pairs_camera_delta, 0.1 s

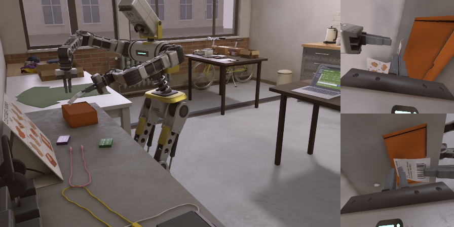R -572 -127 1668, 0 95 30, 87 -15 47, 9. L -490 -124 1692, -81 49 -32, 33 83 45, 0. Base. Camera 563, -2 -95 -31

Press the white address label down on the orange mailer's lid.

R: grip=+1 | L: position x=-2 y=+5 z=+0 | base forward=+0 left=+0 turn_left=+0.0
